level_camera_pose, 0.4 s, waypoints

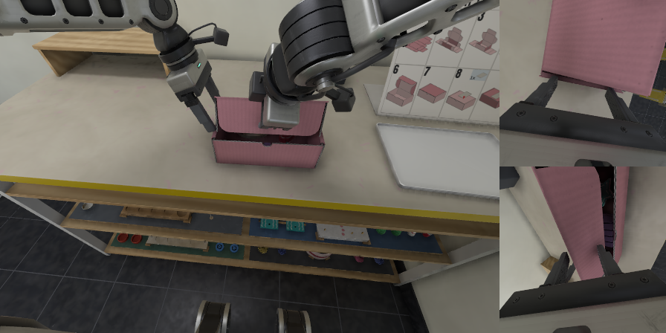R 31 233 344, -16 76 63, -6 63 -78, 53. L -83 284 403, 35 93 -3, -8 0 -100, 90. Base. Head 5 50. Camera 374, 0 76 64, 100 0 0
R508558336484576563494563422053 L479571351535593497492500400090 B500500500 E500500

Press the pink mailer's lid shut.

R508561335486571569494569427053 L479573351534594497492500400090 E501499
